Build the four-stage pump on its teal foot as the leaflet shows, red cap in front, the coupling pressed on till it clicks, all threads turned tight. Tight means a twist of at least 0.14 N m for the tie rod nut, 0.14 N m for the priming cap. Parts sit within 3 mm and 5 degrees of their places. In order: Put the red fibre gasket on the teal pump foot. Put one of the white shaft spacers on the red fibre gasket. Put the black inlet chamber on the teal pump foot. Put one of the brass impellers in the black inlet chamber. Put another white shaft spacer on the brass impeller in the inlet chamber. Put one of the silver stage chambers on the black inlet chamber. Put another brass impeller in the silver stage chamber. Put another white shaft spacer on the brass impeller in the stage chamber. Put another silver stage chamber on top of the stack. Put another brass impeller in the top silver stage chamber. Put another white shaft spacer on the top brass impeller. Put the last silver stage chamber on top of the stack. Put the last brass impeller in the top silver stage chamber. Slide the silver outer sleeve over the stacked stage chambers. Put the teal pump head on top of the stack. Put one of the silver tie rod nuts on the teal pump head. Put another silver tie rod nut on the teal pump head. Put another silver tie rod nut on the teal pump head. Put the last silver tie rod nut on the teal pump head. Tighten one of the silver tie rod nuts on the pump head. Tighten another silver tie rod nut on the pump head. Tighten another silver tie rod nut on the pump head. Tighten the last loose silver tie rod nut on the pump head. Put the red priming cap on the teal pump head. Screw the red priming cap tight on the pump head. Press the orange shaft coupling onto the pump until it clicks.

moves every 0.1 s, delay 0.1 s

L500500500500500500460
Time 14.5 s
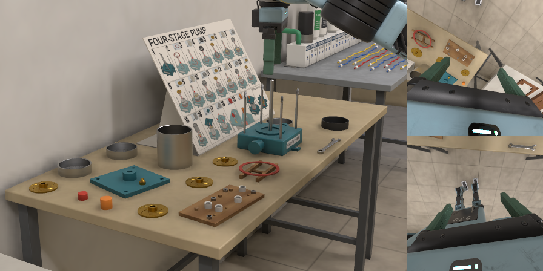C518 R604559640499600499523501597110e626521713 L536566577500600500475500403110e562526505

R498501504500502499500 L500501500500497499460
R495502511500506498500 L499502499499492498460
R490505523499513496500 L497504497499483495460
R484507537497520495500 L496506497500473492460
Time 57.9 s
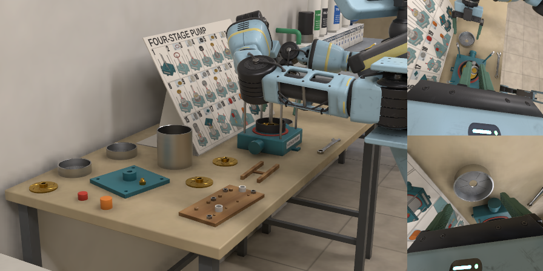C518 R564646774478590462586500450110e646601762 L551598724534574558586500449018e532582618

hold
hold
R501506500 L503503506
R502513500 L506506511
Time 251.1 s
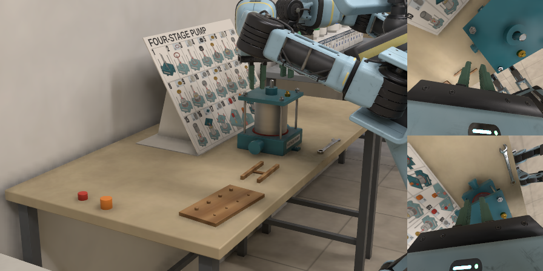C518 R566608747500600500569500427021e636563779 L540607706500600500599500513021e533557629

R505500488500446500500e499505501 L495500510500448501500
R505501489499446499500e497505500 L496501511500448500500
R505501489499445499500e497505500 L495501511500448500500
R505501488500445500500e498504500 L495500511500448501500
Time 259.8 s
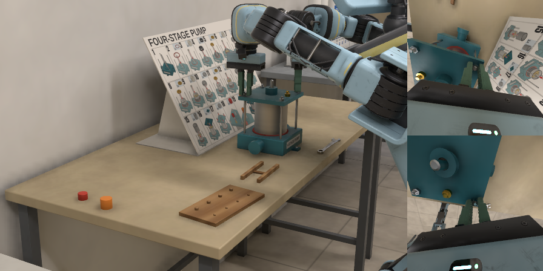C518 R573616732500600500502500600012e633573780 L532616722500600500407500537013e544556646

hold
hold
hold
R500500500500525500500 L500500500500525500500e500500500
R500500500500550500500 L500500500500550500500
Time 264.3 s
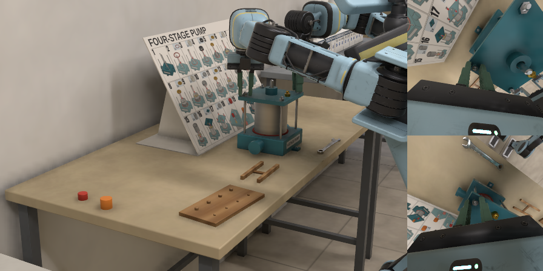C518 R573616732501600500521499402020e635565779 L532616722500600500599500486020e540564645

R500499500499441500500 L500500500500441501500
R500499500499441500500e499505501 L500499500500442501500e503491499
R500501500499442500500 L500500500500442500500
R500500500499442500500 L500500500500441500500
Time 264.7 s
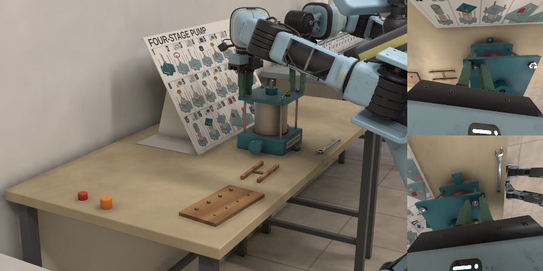C518 R573616732501600500594499466020e634568779 L532616722500600500565500576020e541562645

R500501500499441500500e499507501 L500501500500441500500
R500500500499441500500 L500500500500442501500
R500500500500441500500 L500499500500442501500
R500500500500442500500e499505500 L501500500501441500500e504490500
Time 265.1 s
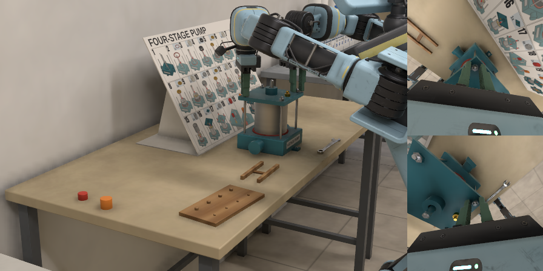C518 R573616732501600499585500553020e633571780 L532616722500600500481500598020e542559645

R500500500499442500500 L500500500501441500500
R500500500499441500500 L500500500500442500500
R500500500499455500480e499503500 L499500500500455500480
R500500500500479500500 L499500500500478500500
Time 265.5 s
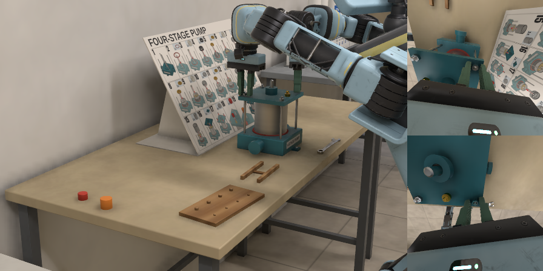C518 R573616732500600500512500599020e633574780 L532616722500600500411500546020e544556646

hold
hold
R500500500500500500500
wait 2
R500500500500525500500 L500500500500525500500
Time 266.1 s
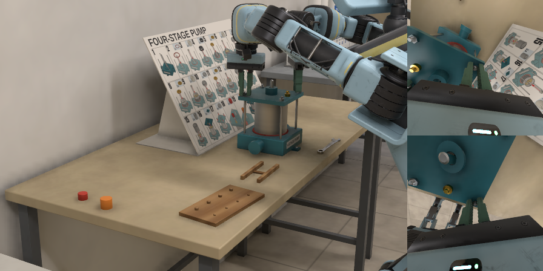C518 R573616732500600500493500600012e633574780 L532616722500600500404500528012e544555646

R500500500501550500500 L500500500500550500500
R500500500501558500500e501491499 L500500500500558500500
R500500500501558500500 L500500500500558500500
R500500500501559500500 L500500500500558500500
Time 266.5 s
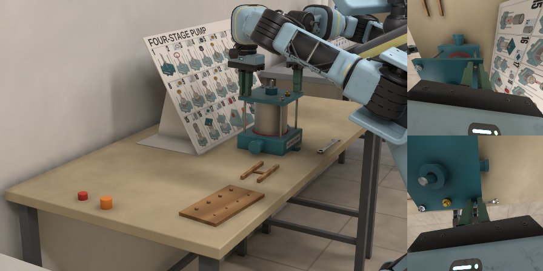C518 R573616732500600500550500586012e633572780 L532616722500600500437500577012e543557645

R500500500501559500500 L500500500499559500500
R500500500501558500500e500492498 L500500500499559500500
R500500500501558500500 L500500500500558500500
R500500500501559500500 L500500500500558500500
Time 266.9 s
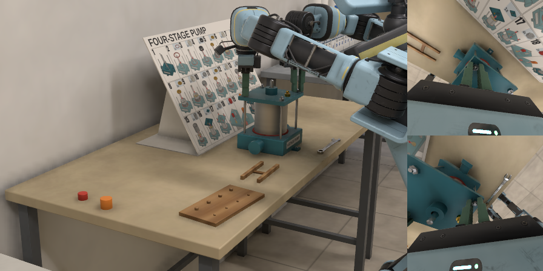C518 R573616732500600500599500514012e634569780 L532616722500600500521500598012e541561645

R500500500501559500500e502491499 L500500501500559499500
R500500500501558500500 L500500501500559499500
R500500500501558500500 L500500501500559500500
R500500500501559500500e501491498 L500500501500559500500
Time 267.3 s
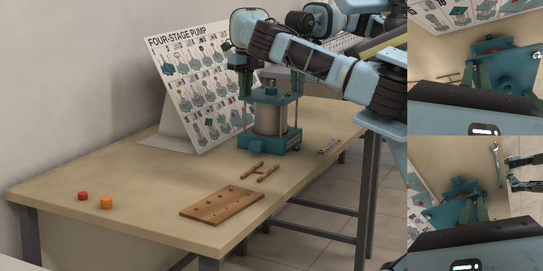C518 R573616732500600499573499432012e634566779 L532616722500600500590500544012e540564645

R500500500501559500500 L500500501500559500500
R500500500501558500500 L500500501500558500500
R500500500501558500500 L500500501500558499500
R500500500501559500500e501490497 L500500501500559499500e500501500
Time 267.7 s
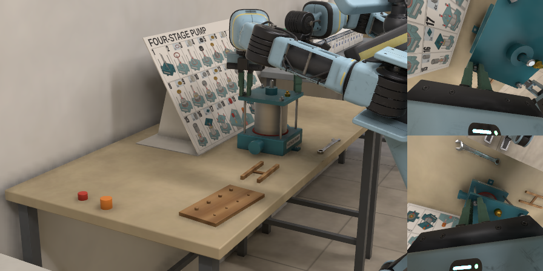C518 R573616732500600499492499400012e635563779 L532617722499600500591500458012e540566645

R500500500501559499500 L501500501500559500500
R500500500501557499500 L501500501500557500500
R500500500501556500500e501490497 L501500501500556499500
R500500500501556500500 L501500500500556499500
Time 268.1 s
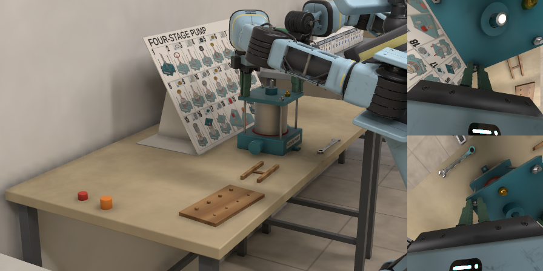C518 R573616732500600499424500435012e636560778 L532617722499600500534500406012e539567645

R500500500501556499500 L501500500500556500500
R500500500501556499500e500490496 L501500500499556500500
R500500500501555499510 L501500500499555499510
R500500500501539500508 L501500500499539499508
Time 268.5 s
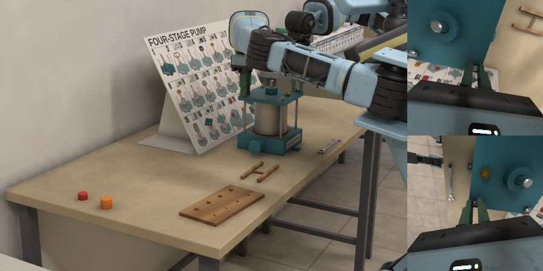C518 R573617732500600499403500526012e636555777 L532617722499600500442500418012e539569645

R500500500501516500500 L500500500500516500500
hold
hold
R500500501499483500500 L500500500500483500500
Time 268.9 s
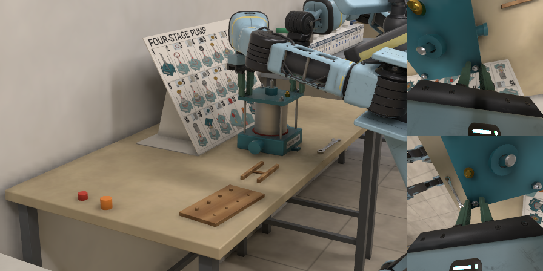C518 R573617732500600500418500557020e636554776 L532617722500600500418500443020e539569645

R500500501499460500500e500505502 L500500500500460500500
R500500500500447500500 L500500500500447500500
R500500499500444500500 L500500500500444500500
R500500500499444500500 L500500500500444500500
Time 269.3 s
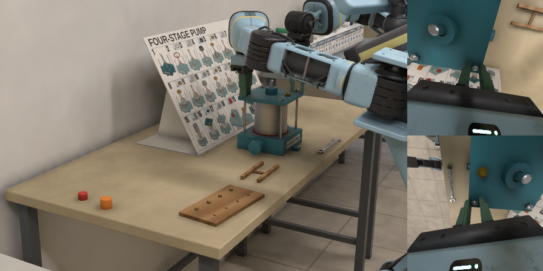C518 R573617732500600500401500511020e636556777 L532617722500600500455500411020e539569645

R500500500499444500500e499507502 L500500500500444500500e501493500
R500500500499444500500 L500500500500444500500
R500500500499443500500 L500500500500443501500
R500500500500442500500 L500500500500442501500
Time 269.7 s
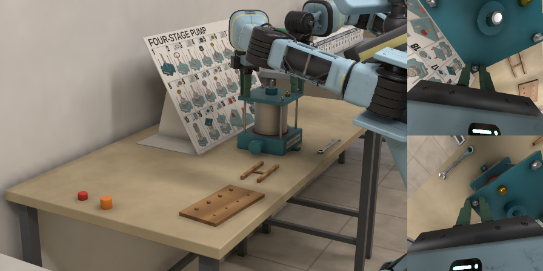C518 R573616732500600499427500431020e635560778 L532617722500600500539500408020e539567645

R500500500500441500500e499507502 L500500500500441500500
R500500500499441500500 L500500500501441500500
R500500500499442500500e500507502 L500500500500442500500
R500500500499442500500 L500500500500442500500
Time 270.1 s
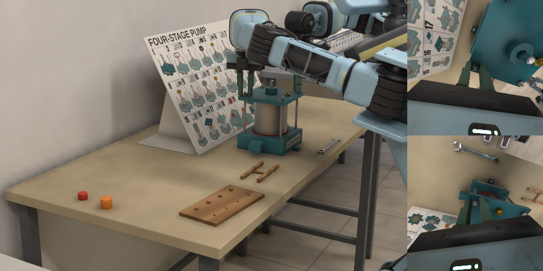C518 R573616732500600500508500400020e635564779 L532617722500600500596500473020e540565645

R500500500499441500500e499506501 L500499500500441501500
R500500500499441500500 L500499500500441501500
R500500500499441500500 L500500500500441500500e503493501
R500501500499442500500 L500501500501442500500
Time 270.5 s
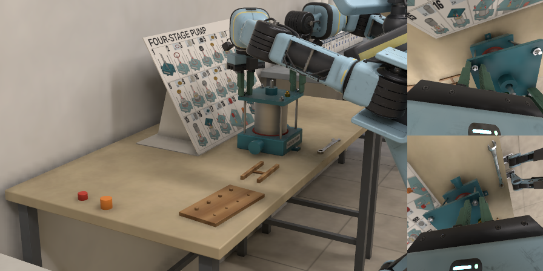C518 R573616732500600500583500444020e634567779 L532616722500600500581500558020e541563645

R500500500499442500500e500504501 L500500500501442500500
R500500500500441500500 L500500500500441500500
R500499500500441500500 L500499500500441500500
R500501500499442500500 L501500500500442500500
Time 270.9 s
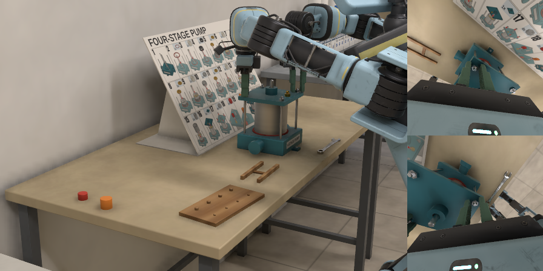C518 R573616732500600500595500530020e634570780 L532617722500600500505500600020e542560645

R500501500499441500500e500504501 L500500500500441500500
R500500500500441500500 L500500500500441500500e505491501
R500499500500442500500 L500499500500442500500
R500500500499453499480 L500500500500453500480
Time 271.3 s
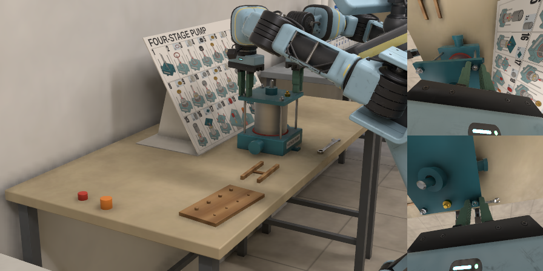C518 R573617732500600500536500593020e633572780 L532617722500600500425500566020e543557645

R500501500499476499500 L500500500500476500500
hold
R500500500 L500500500
hold
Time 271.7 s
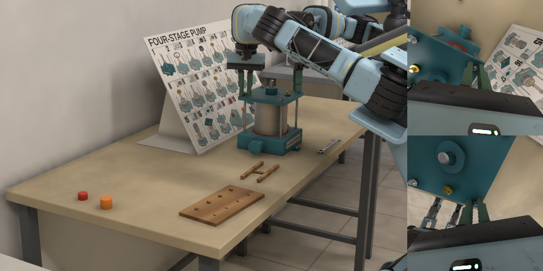C518 R573617732501600499493501600012e633574780 L532617722500600500404500528012e544555646

hold
R500500500501525500500 L500500500500525500500
R500500500501550500500 L500500500500550500500
R500500500501558500500e502492500 L500500500500558500500
R500500500501558500500 L500500500500558500500
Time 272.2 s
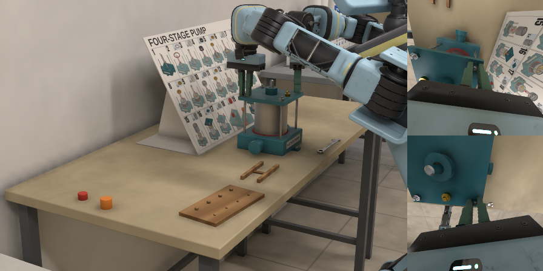C518 R573617732501600500530500595012e633574780 L532617722500600500421500562012e543557645

R500500500501558500500 L500500500499558500500
R500500500501559500500e501493499 L500500500499559500500
R500500500501559500500 L500500500500559499500
R500500500501558500500 L500500500500558499500
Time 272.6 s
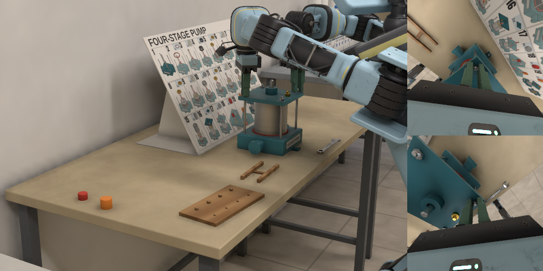C518 R573617732500600499593500536012e634570780 L532617722499600500499500600012e542560645

R500500500502558500500e501493499 L500500500500558500500
R500500500502559500500 L500500500500559500500
R500500500501559500500e501491498 L500500500500559500500e499502502
R500500500501558500500 L500501500500558500500
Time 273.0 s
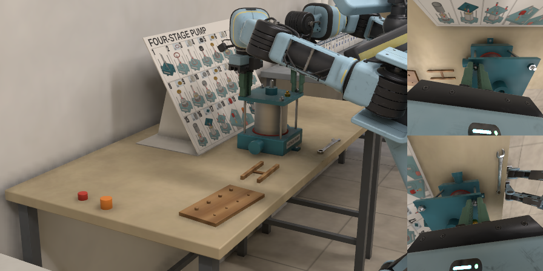C518 R573617732500600500586500449012e634568780 L532617722500600500578500563012e540563645

R500500500501558500500 L500501501500558500500
R500500500501559500500e501491498 L500501500499559500500
R500500500501559500500 L500501500499559500500
R500500500501558500500 L500501500500558499500
